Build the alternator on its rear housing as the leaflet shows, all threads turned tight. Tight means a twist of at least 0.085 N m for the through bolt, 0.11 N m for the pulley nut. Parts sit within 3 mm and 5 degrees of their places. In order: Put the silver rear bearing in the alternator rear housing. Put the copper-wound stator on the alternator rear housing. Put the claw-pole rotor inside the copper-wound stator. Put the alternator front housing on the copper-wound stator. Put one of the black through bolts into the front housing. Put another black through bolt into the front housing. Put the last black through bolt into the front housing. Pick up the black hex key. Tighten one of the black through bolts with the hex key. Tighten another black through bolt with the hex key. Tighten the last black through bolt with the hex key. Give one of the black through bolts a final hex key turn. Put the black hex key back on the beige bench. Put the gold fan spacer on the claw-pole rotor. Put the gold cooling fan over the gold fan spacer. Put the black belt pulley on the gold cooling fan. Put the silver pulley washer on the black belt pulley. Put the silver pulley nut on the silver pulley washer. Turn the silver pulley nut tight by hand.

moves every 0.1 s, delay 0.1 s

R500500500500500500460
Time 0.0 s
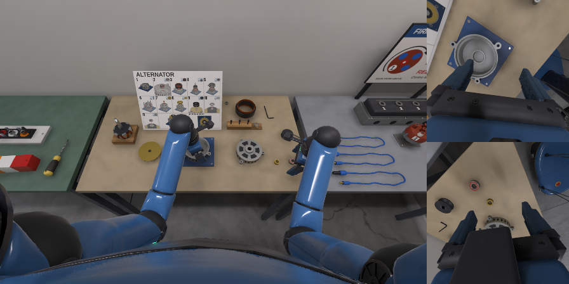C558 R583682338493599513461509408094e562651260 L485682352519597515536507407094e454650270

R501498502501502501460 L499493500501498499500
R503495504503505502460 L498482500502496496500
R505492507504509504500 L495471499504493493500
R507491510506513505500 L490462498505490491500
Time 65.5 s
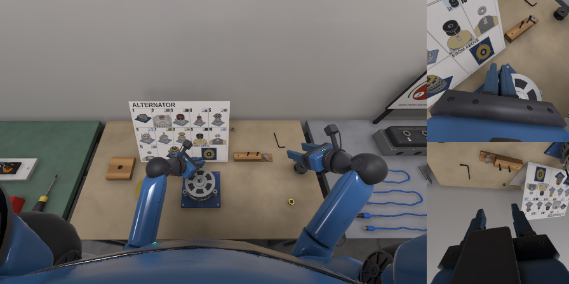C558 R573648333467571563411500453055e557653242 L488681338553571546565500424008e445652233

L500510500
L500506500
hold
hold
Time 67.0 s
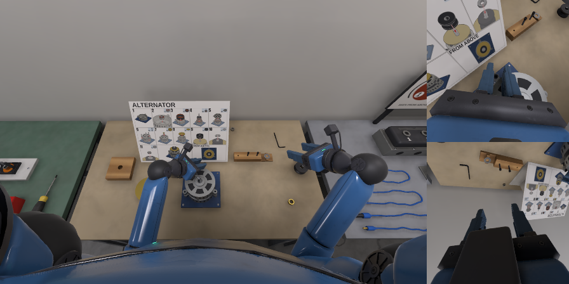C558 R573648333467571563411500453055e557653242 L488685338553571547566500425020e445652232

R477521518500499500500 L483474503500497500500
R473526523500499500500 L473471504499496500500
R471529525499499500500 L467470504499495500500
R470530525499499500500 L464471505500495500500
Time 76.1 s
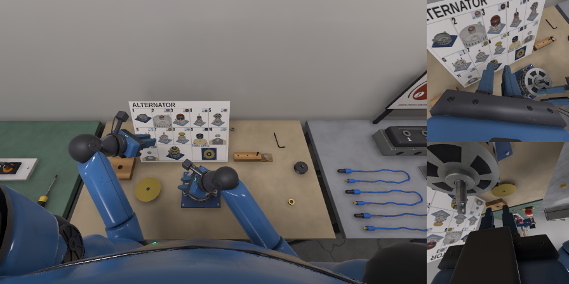C558 R471672312435573521469500405028e555653238 L444648344542571557581500441020e445653252

R530466519500512500500
R537477523500512500500
R542486526500511500500
R544495528500511500500
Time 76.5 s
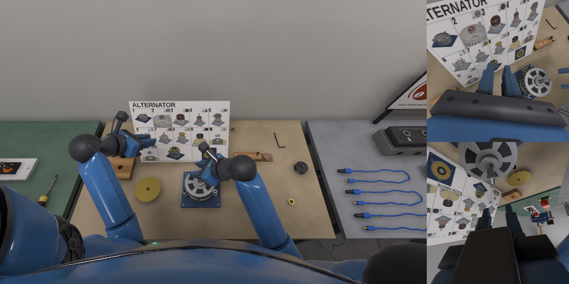C558 R486659321440573532453500412032e555653240 L444648344542571557581500441020e445653252

R544501528500511500500
R544507527500511500500
R545510527500512499500
R544513527500512499500
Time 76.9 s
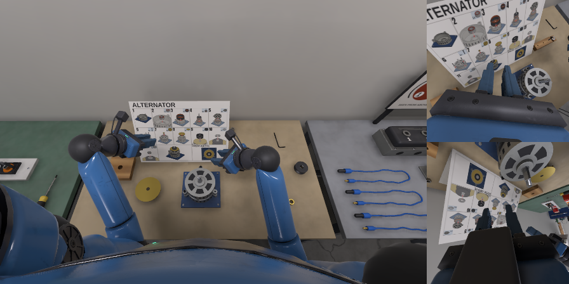C558 R505660334446573542438500421032e555653240 L444648344542571557581500441020e445653252

R543516527500511500500
R543518527501511500500
R543520526501512499500
R542522525500512499500
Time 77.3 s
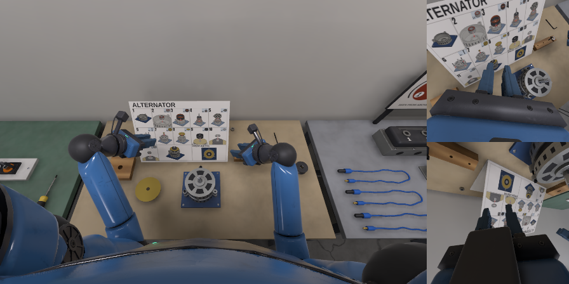C558 R525667345454573551426500433032e555653241 L444648344542571557581500441020e445653252

R541523525500512500500
R540526524500511500500
R537528522500511499500
R531528519500511499500
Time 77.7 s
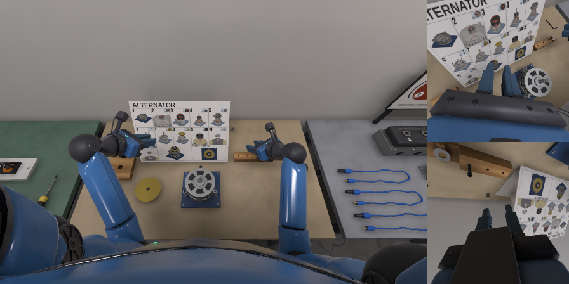C558 R545679357465573559414499449032e556653245 L444648344542571557581500441020e445653252

R524527514500509499500
R514520508
R505512503501502500500
R500505500
